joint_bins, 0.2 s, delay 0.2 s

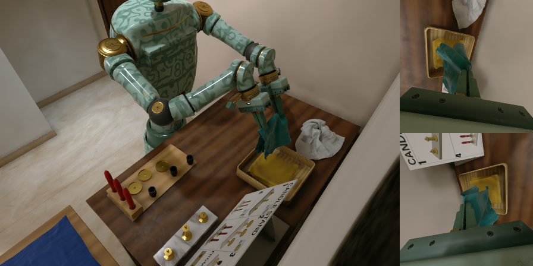R joints 80 11 -62 85 76 -116 7, 627 -42 270, 56 0 -83, -83 1 -56, 2. L joints 73 15 -52 90 74 -115 -1, 627 67 270, 56 -10 -82, 83 1 56, 2. Torso joints 314. Base. Camera 897 -651 897, -48 50 -72, 74 67 -2

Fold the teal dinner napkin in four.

144 130 129 132 167 103 150 7 144 129 130 131 167 103 152 6 128 128 128 128
